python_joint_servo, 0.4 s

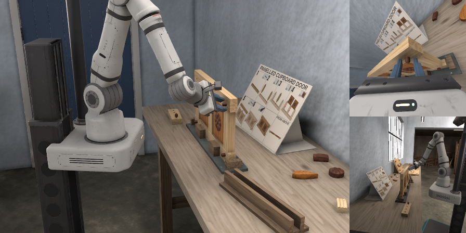R joints 26 14 137 86 61 -94, 494 3 241, 55 70 -45, 25 -65 -71, 30. Torso joints 499. Base. Camera 544 -1542 739, -13 93 -33, 99 13 -2
arm.servo_j([0.459, 0.249, 2.385, 1.497, 1.068, -1.641])
arm.gripper.move(0.030)
torso.move(0.499)
base.move(0.000, 0.000, 0.000)

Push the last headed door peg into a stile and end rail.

arm.servo_j([0.499, 0.125, 2.420, 1.344, 1.145, -1.495])
